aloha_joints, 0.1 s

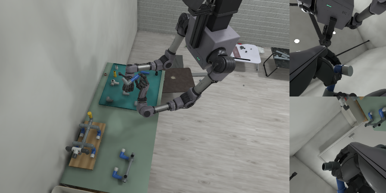R joints 19 -6 83 111 -66 74, 564 12 440, 0 44 90, 52 77 -38, 25, tips 16 28 124, 22 67 126, 5 68 126, -12 43 56, -28 40 51. L joints 21 -3 74 142 -95 -140, 482 -8 447, 33 -80 49, 73 -11 -68, 24, tips 10 -31 122, 22 -67 126, 5 -73 127, -12 -43 56, -28 -40 51. Torso joints 586. Base. Camera 766 786 1428, -23 -53 -82, -93 36 3
[0.361, -0.059, 1.296, 2.471, -1.663, -2.449, 0.25, 0.010, -0.031, 0.122, 0.022, -0.067, 0.126, 0.005, -0.073, 0.127, -0.012, -0.043, 0.056, -0.028, -0.040, 0.051, 0.327, -0.113, 1.443, 1.934, -1.148, 1.300, 0.26, 0.016, 0.028, 0.124, 0.022, 0.067, 0.126, 0.005, 0.068, 0.126, -0.012, 0.043, 0.056, -0.028, 0.040, 0.051, 0.586, 0.000, 0.000, 0.000]

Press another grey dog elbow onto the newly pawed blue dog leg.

[0.365, -0.052, 1.296, 2.468, -1.649, -2.447, 0.09, 0.019, -0.076, 0.095, 0.020, -0.038, 0.114, 0.005, -0.040, 0.111, -0.012, -0.042, 0.056, -0.028, -0.040, 0.051, 0.318, -0.110, 1.459, 1.937, -1.155, 1.305, 0.10, 0.022, 0.074, 0.098, 0.019, 0.036, 0.112, 0.005, 0.037, 0.109, -0.012, 0.042, 0.056, -0.028, 0.040, 0.051, 0.586, 0.000, 0.000, 0.000]
